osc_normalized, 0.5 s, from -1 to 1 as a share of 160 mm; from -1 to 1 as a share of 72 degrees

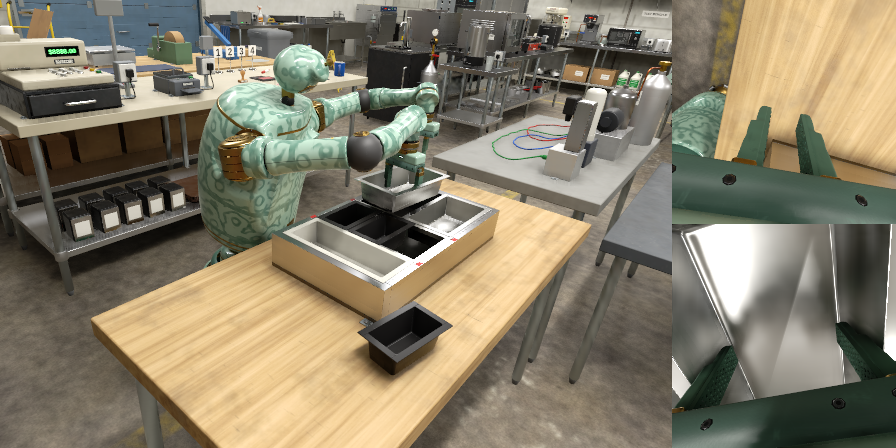R 497 73 909, 0 0 -100, -88 47 0, 99. L 494 426 918, 0 0 -100, 96 -29 0, 27. Base. Camera 680 -1233 1431, -25 86 -45, 95 31 6

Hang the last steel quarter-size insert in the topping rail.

[-0.022, 0.231, -0.083, 0.003, 0.005, 0.056, -0.88, 0.000, 0.002, -0.001, 0.000, 0.000, 0.000, 0.52, 0.000, 0.000, 0.000]
